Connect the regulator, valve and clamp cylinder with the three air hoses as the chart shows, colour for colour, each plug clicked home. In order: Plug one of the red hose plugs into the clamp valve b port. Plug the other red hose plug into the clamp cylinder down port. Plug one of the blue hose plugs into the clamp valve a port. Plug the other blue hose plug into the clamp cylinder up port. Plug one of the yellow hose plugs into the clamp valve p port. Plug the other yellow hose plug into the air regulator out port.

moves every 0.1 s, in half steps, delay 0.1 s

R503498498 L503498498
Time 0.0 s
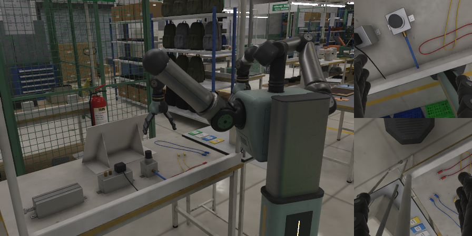C517 R582602613500600501402501478126t500425645i523574647m500574647r477574647e657518618 L476617591500600499598500522126t500576645i523426647m500426647r477426647e480527517

E492499
E473496
E445491
E413485
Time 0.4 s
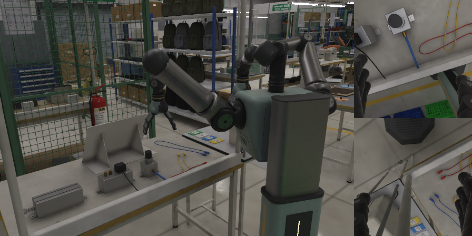C517 R582601613501600501402501478126t500425645i523574647m500574647r477574647e657518618 L476617591500600499598500522126t500576645i523426647m500426647r477426647e480527517

E385481
E362477
E348475
E341474
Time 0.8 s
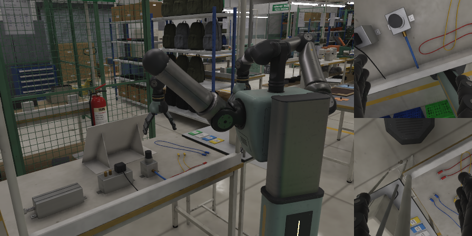C517 R582601613501600501402501478126t500425645i523574647m500574647r477574647e657518618 L476617591500600499598500522126t500576645i523426647m500426647r477426647e480527517

R502500499 E345474
E357476
E377479
E404484
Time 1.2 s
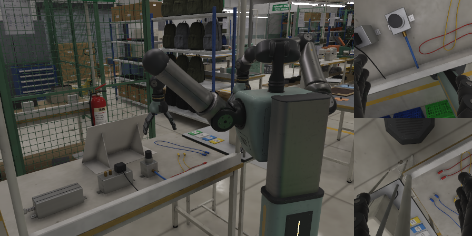C517 R582602613501600501402501478126t500425645i523574647m500574647r477574647e657518618 L476617591500600499598500522126t500576645i523426647m500426647r477426647e480527517

E436490
hold
hold
hold
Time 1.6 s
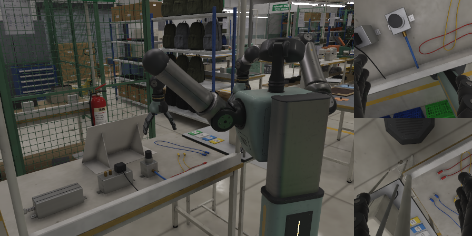C517 R582602613501600501402501478126t500425645i523574647m500574647r477574647e657518618 L476617591500600499598500522126t500576645i523426647m500426647r477426647e480527517

hold
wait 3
B500499501
B499496503
B498491507
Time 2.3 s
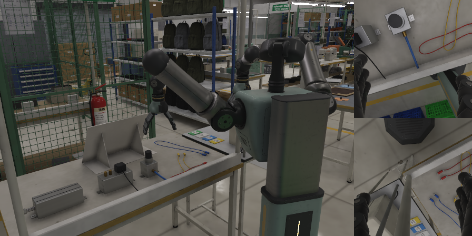C517 R582602613501600501402501478126t500425645i523574647m500574647r477574647e657518618 L476617591500600499598500522126t500576645i523426647m500426647r477426647e480527517

B496486511
B495482515
B494477519
B493472523
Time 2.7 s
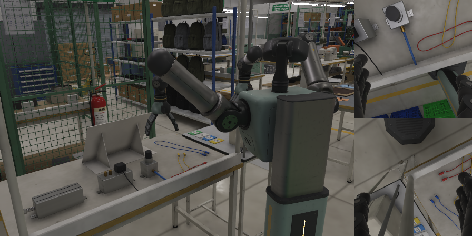C517 R585602612501600501403501475126t500425645i523574647m500574647r477574647e661518619 L480617587500600499597500525126t500576645i523426647m500426647r477426647e486527513

B492468526
B491465530
B491461533
B490456536
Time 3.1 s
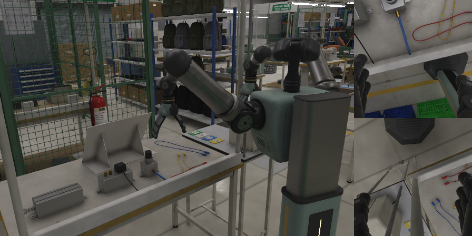C517 R593602610500600501405501468126t500425645i523574647m500574647r477574647e667518623 L490617577500600499595500533126t500576645i523426647m500426647r477426647e502527504

B489452539
B488449542
B487446545
B487443547
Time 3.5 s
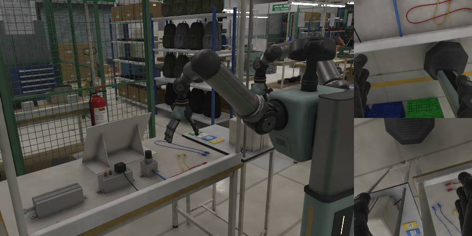C517 R605602608500600501410501457126t500425645i523574647m500574647r477574647e677518630 L506617563501600500590500544126t500576645i523426647m500426647r477426647e527527492

L502498499 B487440549
B486437552
B485434554
B485432555
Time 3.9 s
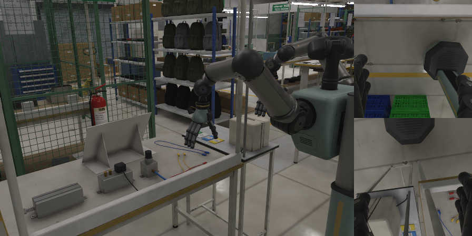C517 R619602608500600501417501444126t500425645i523574647m500574647r477574647e688518641 L529617549501600500583500556126t500576645i523426647m500426647r477426647e560527482

B485431556
B485431557
B484429559
B484429559
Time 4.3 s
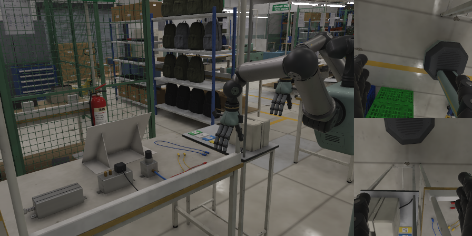C517 R637602611500600501428501430126t500425645i523574647m500574647r477574647e699518655 L558617537501600500572500570126t500576645i523426647m500426647r477426647e600527477

B484427560
B485427560
B485427560
B484427560
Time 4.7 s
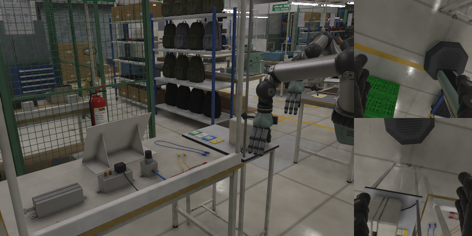C517 R655602617500600501442501419126t500425645i523574647m500574647r477574647e707518671 L590617530501600500558500582126t500576645i523426647m500426647r477426647e642527478

B484429558
B485429558
B485430557
B485433555
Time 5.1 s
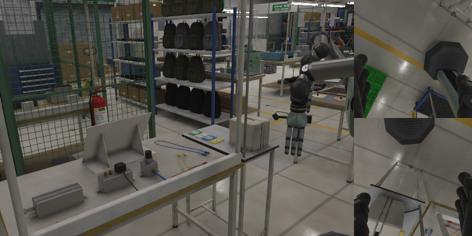C517 R671602626500600501458501409126t500425645i523574647m500574647r477574647e713518689 L623617529501600500542500591126t500576645i523426647m500426647r477426647e684527488

B485434555
B486438552
B487439550
B487442547
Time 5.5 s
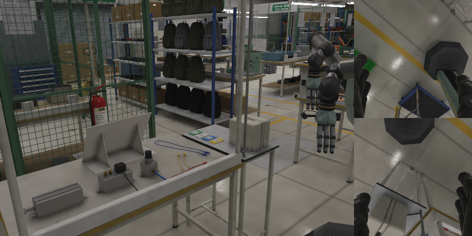C517 R684602637500600501474501404126t500425645i523574647m500574647r477574647e715518706 L653617533501600500526500596126t500576645i523426647m500426647r477426647e720527503

B487445545
B488449543
B489450541
B489454538
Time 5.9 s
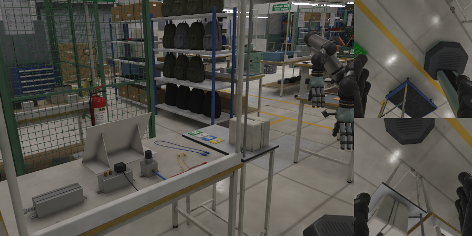C517 R693602648500600501487501401126t500425645i523574647m500574647r477574647e714518720 L677617541501600500513500599126t500576645i523426647m500426647r477426647e748527520

B490460534
B491464530
B492466528
B493471524
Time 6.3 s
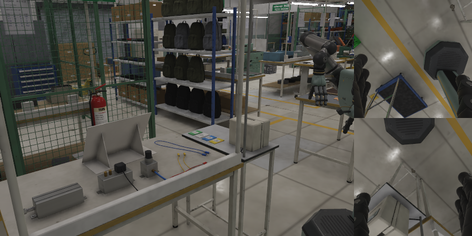C517 R699602657500600501498501400126t500425645i523574647m500574647r477574647e712518731 L695617549501600500502500600126t500576645i523426647m500426647r477426647e767527535

B494475520
B495480516
B496485513
B497489510
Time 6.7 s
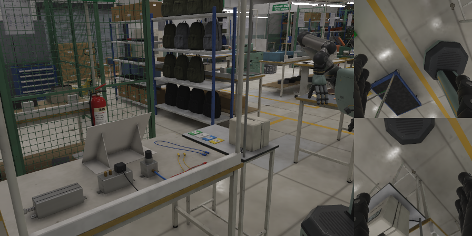C517 R702602663500600500504501400126t500425645i523574647m500574647r477574647e711518738 L705617555501600500496500600126t500576645i523426647m500426647r477426647e778527546

B498494505
B499497502
B500495502
B500489505
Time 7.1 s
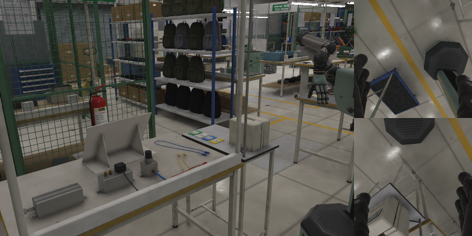C517 R703602664500600501506501400126t500425645i523574647m500574647r477574647e710518739 L708617556501600500494500600126t500576645i523426647m500426647r477426647e781527549

B500483507
B501476510
B501469513
B501463515
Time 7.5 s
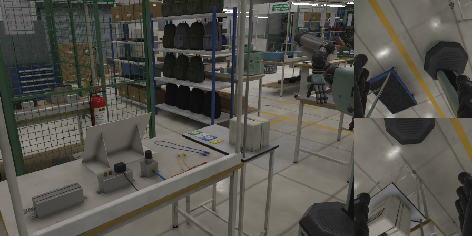C517 R703602669500600501508501400126t500425645i523574647m500574647r477574647e708518745 L710617561501600500492500600126t500576645i523426647m500426647r477426647e783527556

B501458517
B501453520
B502448523
B502444524
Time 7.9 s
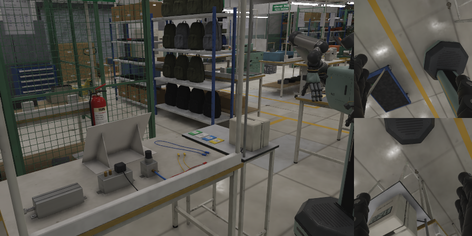C517 R701602683500600501513501401126t500425645i523574647m500574647r477574647e703518759 L714617575501600500486500599126t500576645i523426647m500426647r477426647e787527573

B502440525
B502435527
B502433528
B502431529
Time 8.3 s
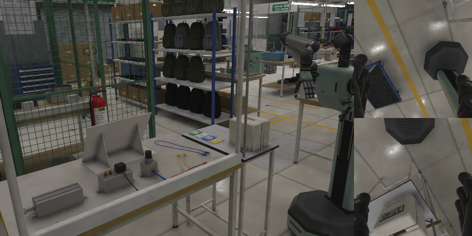C517 R698602702499600501521501402126t500425645i523574647m500574647r477574647e693518778 L719617596501600500479500598126t500576645i523426647m500426647r477426647e792527600

B503430530
B503428531
B503426532
B503428530
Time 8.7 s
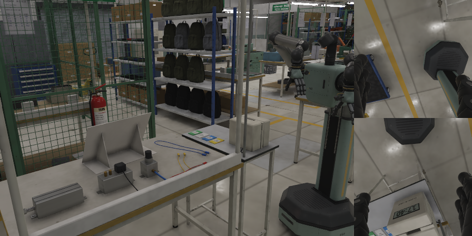C517 R692602724499600501530501405126t500425645i523574647m500574647r477574647e681518800 L723617621501600501470500595126t500576645i523426647m500426647r477426647e795527631

B503429530
B503428530
B502432529
B502433529
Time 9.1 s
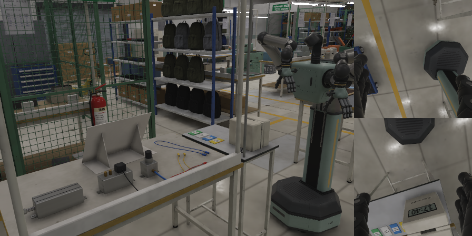C517 R684602747499600500539501408126t500425645i523574647m500574647r477574647e666518820 L724617647501600500461500592126t500576645i523426647m500426647r477426647e795527663

B502436528
B502440525
B502442524
B502447522
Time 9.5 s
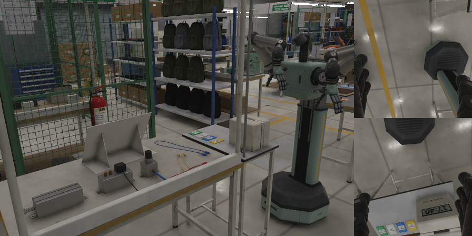C517 R675602766499600500546501411126t500425645i523574647m500574647r477574647e651518837 L723617669500600500454500589126t500576645i523426647m500426647r477426647e793527692

B502454520
B501457518
B501464515
B501470513
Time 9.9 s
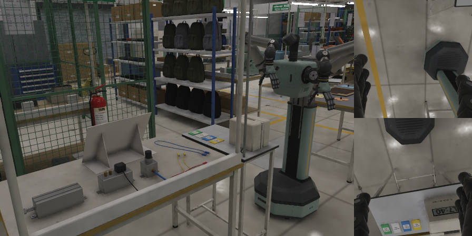C517 R666602780499600500552500414126t500425645i523574647m500574647r477574647e638518850 L721617687501600500448500585126t500576645i523426647m500426647r477426647e789527714

B500475511
B500481508
B500488505
B500495502
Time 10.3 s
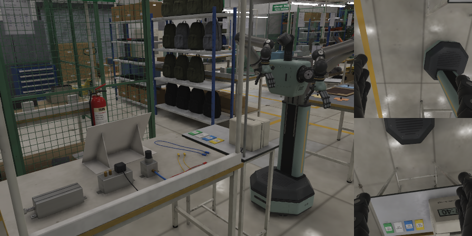C517 R662602788499600500555500416126t500425645i523574647m500574647r477574647e631518856 L720617696501600500445500584126t500576645i523426647m500426647r477426647e787527725

B500496501
B501491503
B503483506
B504475508
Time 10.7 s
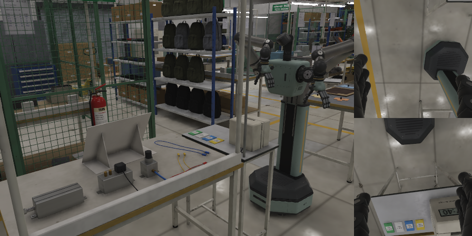C517 R662602788499600501555501417126t500425645i523574647m500574647r477574647e630518858 L720617697500600501445499583126t500576645i523426647m500426647r477426647e786527728

B505468510
B505461512
B507454515
B508448517
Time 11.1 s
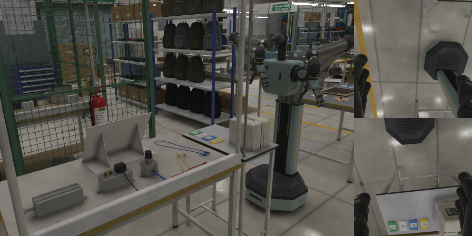C517 R653602797499600500558501418126t500425645i523574647m500574647r477574647e619518865 L714617708501600501442500582126t500576645i523426647m500426647r477426647e780527740

B508444519
B509439520
B510436520
B510433522
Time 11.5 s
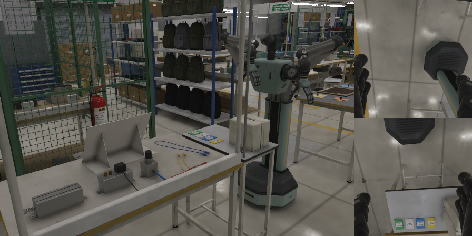C517 R639602811499600500562501422126t500425645i523574647m500574647r477574647e602518877 L705617725500600501438500578126t500576645i523426647m500426647r477426647e769527761

B510431523
B511431522
B511430522
B511430523
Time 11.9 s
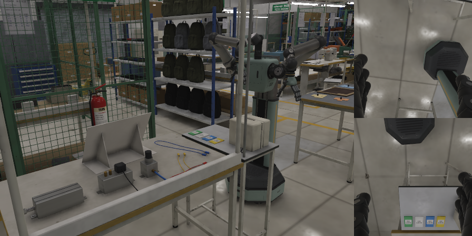C517 R620602827499600500567501426126t500425645i523574647m500574647r477574647e579518890 L692617746500600501433500574126t500576645i523426647m500426647r477426647e754527786

B510433522
B510436521
B509439520
B508443519
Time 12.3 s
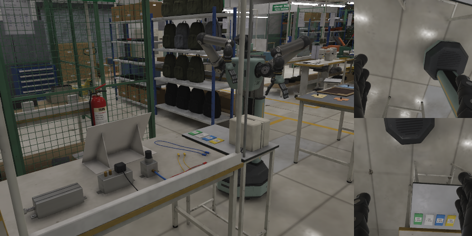C517 R601602842499600500572501431126t500425645i523574647m500574647r477574647e555518902 L678617766500600501428500569126t500576645i523426647m500426647r477426647e737527810

B508448517
B507454515
B506459513
B505466511
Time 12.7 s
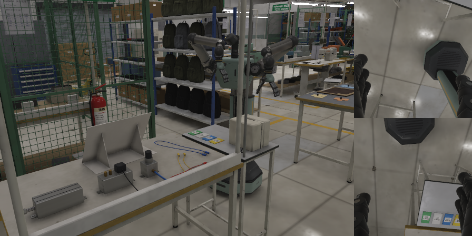C517 R585602852499600500576500435126t500425645i523574647m500574647r477574647e537518910 L666617780500600501424500565126t500576645i523426647m500426647r477426647e723527827

B504474509
B502481506
B501489503
hold
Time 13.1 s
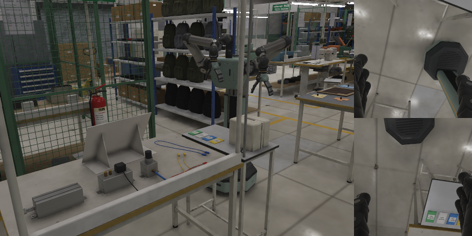C517 R576602858500600500577500437126t500425645i523574647m500574647r477574647e526518914 L659617788500600501422500563126t500576645i523426647m500426647r477426647e715527836

B501497503
B503493506
B505488510
B506483514
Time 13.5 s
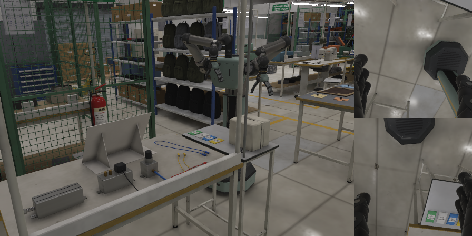C517 R576602857499600500578501438126t500425645i523574647m500574647r477574647e524518913 L660617788500600501422499562126t500576645i523426647m500426647r477426647e713527838

B508478518
B510474521
B512470525
B513467529
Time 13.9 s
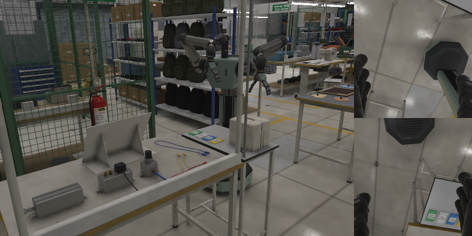C517 R569602859499600500581501442126t500425645i523574647m500574647r477574647e515518911 L656617794500600501419500558126t500576645i523426647m500426647r477426647e708527846

B515462533
B517459535
B519454538
B519452541
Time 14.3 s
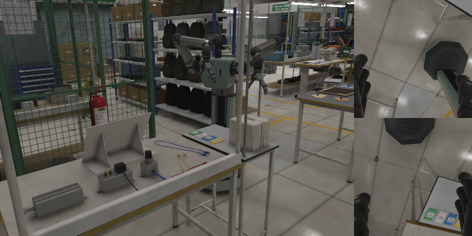C517 R560602858499600500587501450126t500425645i523574647m500574647r477574647e501518906 L653617802500600501413500550126t500576645i523426647m500426647r477426647e699527859

B521448544
B523445546
B524443548
B525441551
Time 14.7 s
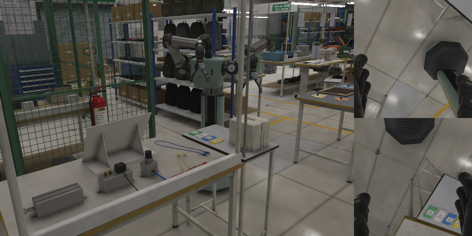C517 R546602856499600500592501462126t500425645i523574647m500574647r477574647e481518896 L645617813500600501408500538126t500576645i523426647m500426647r477426647e684527875

B525439552
B526436554
B527435555
B529434557
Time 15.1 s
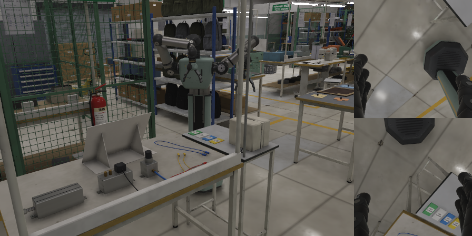C517 R530602852499600500597501477126t500425645i523574647m500574647r477574647e460518880 L635617825500600501403500523126t500576645i523426647m500426647r477426647e663527893

B529434557
B529432558
B528432558
B529432558
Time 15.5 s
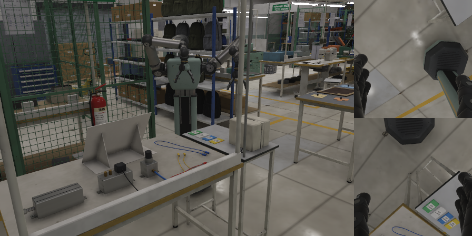C517 R513602843499600500600501494126t500425645i523574647m500574647r477574647e439518859 L621617835500600501400500506126t500576645i523426647m500426647r477426647e637527907

B529433557
B528433557
B528434557
B528434556
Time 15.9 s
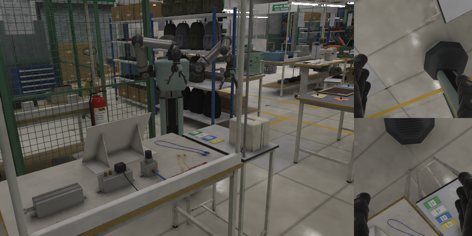C517 R498602833500600500599501512126t500425645i523574647m500574647r477574647e423518835 L606617844500600501401500488126t500576645i523426647m500426647r477426647e609527917

B527436554
B527436554
B525440551
B524441550
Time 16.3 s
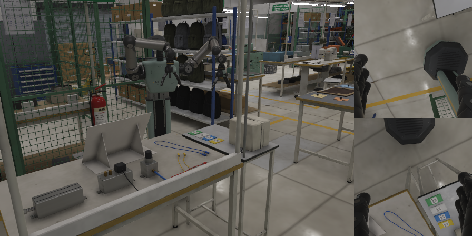C517 R485602820500600499596501528126t500425645i523574647m500574647r477574647e411518810 L590617849500600501404500471126t500576645i523426647m500426647r477426647e581527922

B523444548
B522446546
B521449543
B519454539
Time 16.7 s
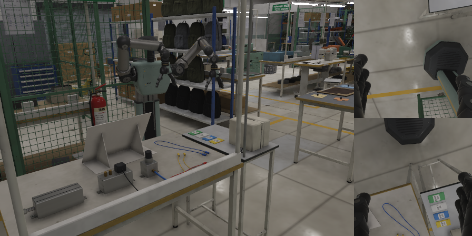C517 R477602807500600499591501542126t500425645i523574647m500574647r477574647e404518786 L576617852499600500409500457126t500576645i523426647m500426647r477426647e555527922

B518457537
B516460534
B514463531
B513468528
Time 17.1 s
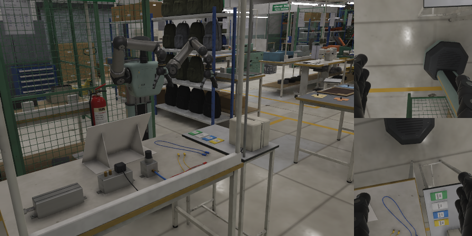C517 R471602796500600499585501552126t500425645i523574647m500574647r477574647e402518768 L564617851499600500415500448126t500576645i523426647m500426647r477426647e537527920

B511472524
B509476520
B507480516
B506486512
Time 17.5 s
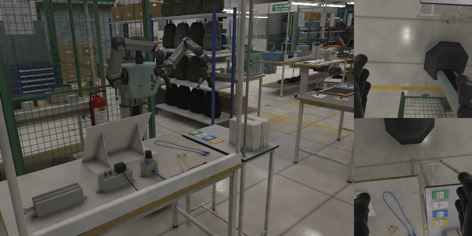C517 R468602789500600499581501559126t500425645i523574647m500574647r477574647e401518755 L557617851499600500419500441126t500576645i523426647m500426647r477426647e524527917

B504490509
B502494505
hold
hold
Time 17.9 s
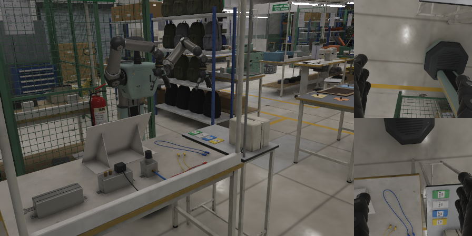C517 R467602786500600499579501561126t500425645i523574647m500574647r477574647e401518750 L554617851499600500421500439126t500576645i523426647m500426647r477426647e519527916

hold
hold
hold
R482494498504494497500
